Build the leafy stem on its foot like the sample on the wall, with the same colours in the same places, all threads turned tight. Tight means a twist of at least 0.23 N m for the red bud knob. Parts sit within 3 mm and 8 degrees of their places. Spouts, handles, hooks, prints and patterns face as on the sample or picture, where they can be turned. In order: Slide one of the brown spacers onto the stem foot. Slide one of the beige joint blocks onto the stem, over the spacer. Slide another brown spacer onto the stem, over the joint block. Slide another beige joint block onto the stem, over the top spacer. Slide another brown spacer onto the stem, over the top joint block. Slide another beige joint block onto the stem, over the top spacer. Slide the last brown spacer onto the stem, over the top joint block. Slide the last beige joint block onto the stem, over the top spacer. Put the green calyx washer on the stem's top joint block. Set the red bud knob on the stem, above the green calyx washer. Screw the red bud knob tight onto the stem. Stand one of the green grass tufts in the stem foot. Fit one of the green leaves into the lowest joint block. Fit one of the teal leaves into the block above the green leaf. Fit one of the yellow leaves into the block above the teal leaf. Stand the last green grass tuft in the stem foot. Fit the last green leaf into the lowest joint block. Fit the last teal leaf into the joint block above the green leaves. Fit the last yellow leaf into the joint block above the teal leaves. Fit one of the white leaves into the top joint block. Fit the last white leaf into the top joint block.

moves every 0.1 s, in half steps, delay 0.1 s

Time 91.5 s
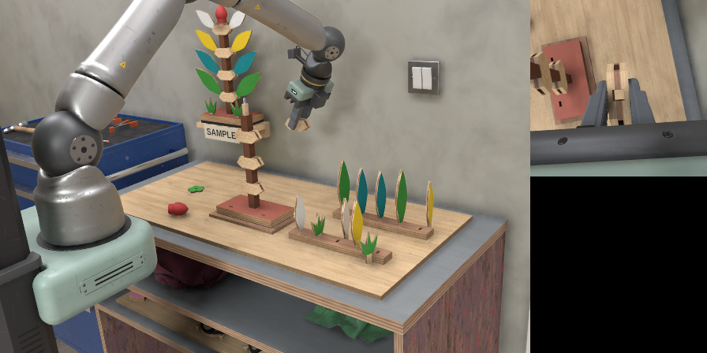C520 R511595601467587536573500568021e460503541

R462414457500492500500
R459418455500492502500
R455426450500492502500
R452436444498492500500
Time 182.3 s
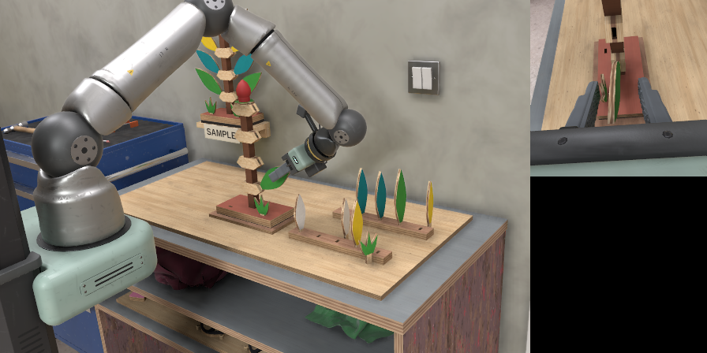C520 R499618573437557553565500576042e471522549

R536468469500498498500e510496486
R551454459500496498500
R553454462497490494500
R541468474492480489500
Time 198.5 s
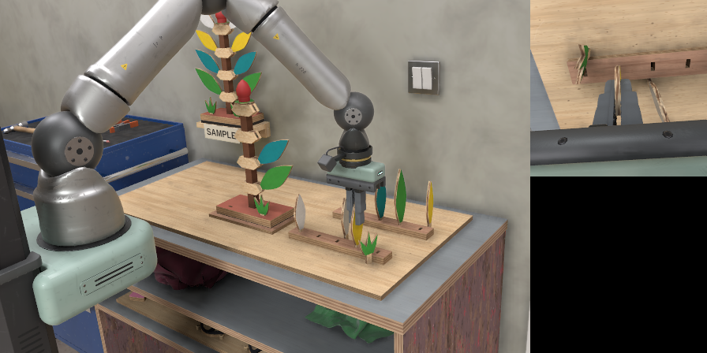C520 R538632529500600500424500565005e473510535

R500496500
R500480500
R498460500
R492442501496506503500
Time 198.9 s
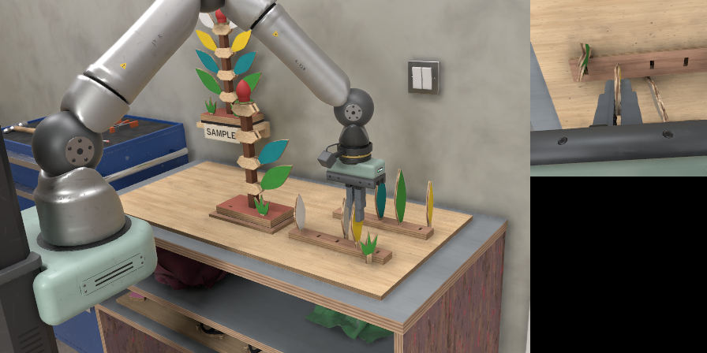C520 R538629529500600500424500565004e472509534

R484432504493514507500
R475438510489522510500
R469450510488528512500
R467460511488532516500
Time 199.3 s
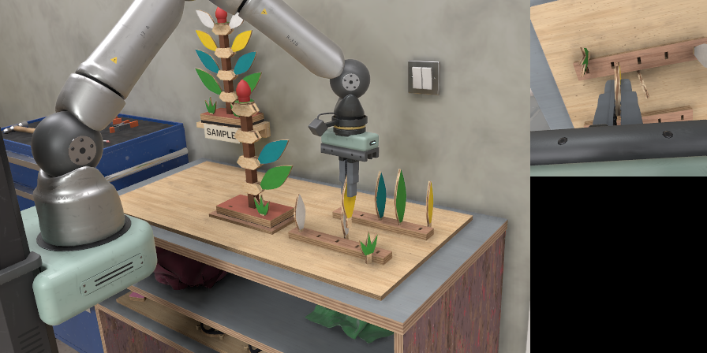C520 R533615530494600494433500574004e465503536

R467464511488532516500
R465466511488530518500
R463466513490530517500
R465466513492530517500
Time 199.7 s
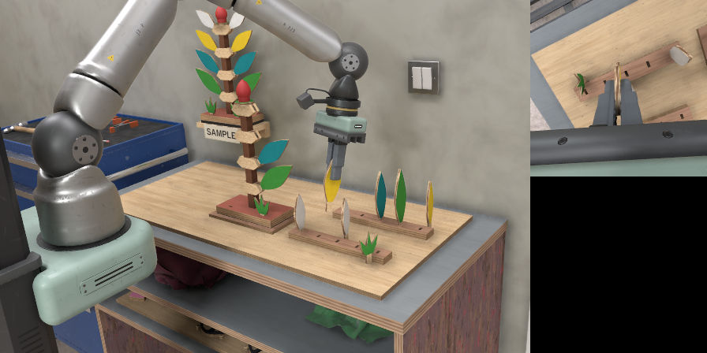C520 R526607532480597489453500588004e460503540

R465466513492530517500e493502511
R466466515495532519500e495504509
R466466517495532519500
R468466517497530519500
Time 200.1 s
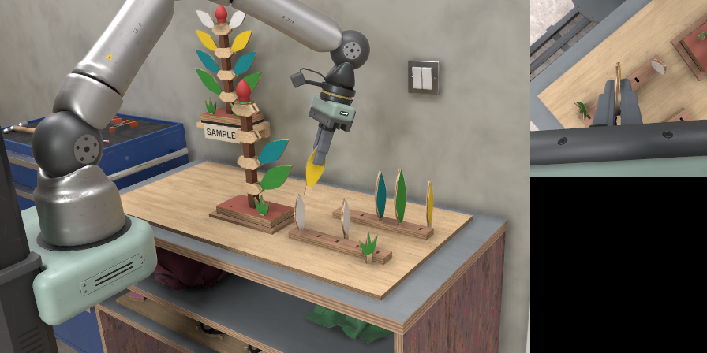C520 R519600535467594490472500596004e458503542

R468468519499530520500
R470468518499530520500
R473468522499530520500
R475470524501530520500
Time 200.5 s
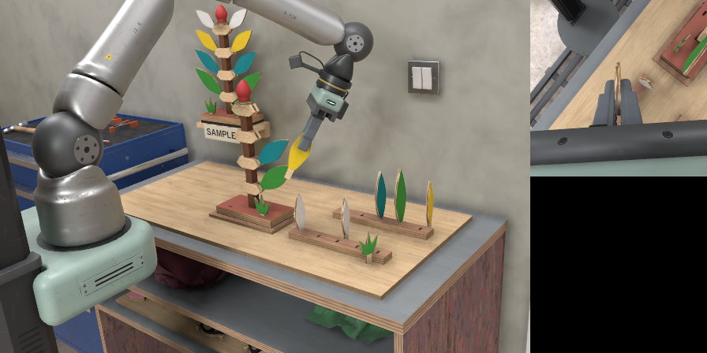C520 R511592540450587499498500600004e458503541

R477472525502530518500
R480472527502532518500
R482472531503532520500
R486474532505530520500
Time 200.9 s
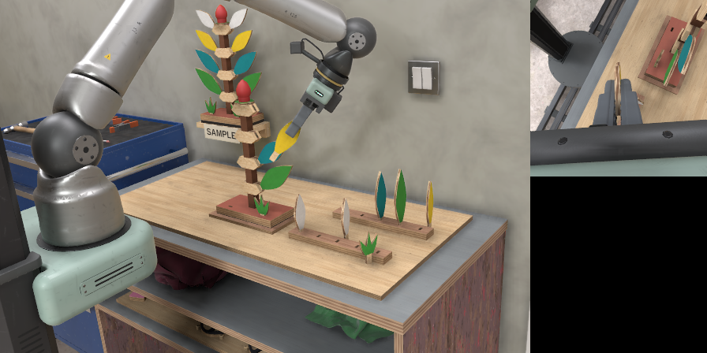C520 R506585546440579513522501598004e459502540

R489478536507530519500
R493480539508530517500
R500484540508532517500
R506486546510532517500e516498482
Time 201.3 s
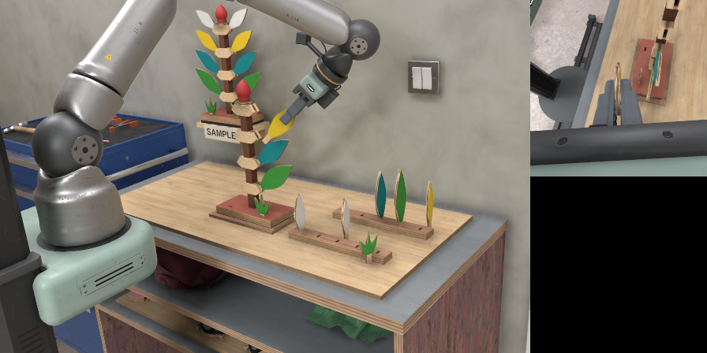C520 R504581554435569532544500590004e460502538

R509492551510530517500e518494473
R502506558510526513500e511496480
R488518560507522509500
R480524547505514505500
